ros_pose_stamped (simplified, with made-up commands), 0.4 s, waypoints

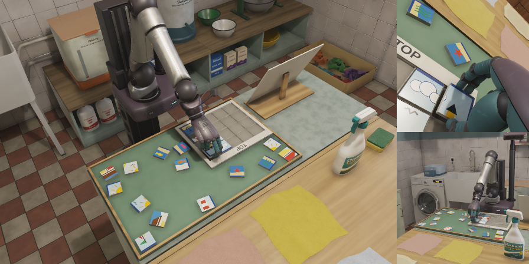R 547 22 48, 6 0 -100, 100 -1 6, 45, tips 15 17 124, 23 77 125, 6 77 125, -10 43 56, -22 42 51. Base. Camera 1216 -446 950, -60 37 -70, 57 82 -5
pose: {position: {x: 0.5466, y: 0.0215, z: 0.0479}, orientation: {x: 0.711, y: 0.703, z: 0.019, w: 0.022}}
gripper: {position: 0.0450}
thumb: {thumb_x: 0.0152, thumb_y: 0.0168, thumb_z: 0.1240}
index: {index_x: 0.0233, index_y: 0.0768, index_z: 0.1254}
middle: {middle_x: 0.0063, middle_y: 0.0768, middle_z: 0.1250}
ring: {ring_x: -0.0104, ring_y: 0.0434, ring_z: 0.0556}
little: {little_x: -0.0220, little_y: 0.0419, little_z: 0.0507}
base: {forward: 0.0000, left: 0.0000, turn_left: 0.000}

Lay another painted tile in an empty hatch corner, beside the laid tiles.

pose: {position: {x: 0.5466, y: 0.0220, z: 0.0445}, orientation: {x: 0.710, y: 0.703, z: 0.021, w: 0.020}}
gripper: {position: 0.0306}
thumb: {thumb_x: 0.0152, thumb_y: 0.0338, thumb_z: 0.1210}
index: {index_x: 0.0225, index_y: 0.0683, index_z: 0.1243}
middle: {middle_x: 0.0062, middle_y: 0.0682, middle_z: 0.1230}
ring: {ring_x: -0.0106, ring_y: 0.0437, ring_z: 0.0553}
little: {little_x: -0.0213, little_y: 0.0410, little_z: 0.0513}
base: {forward: -0.0001, left: -0.0001, turn_left: 0.000}
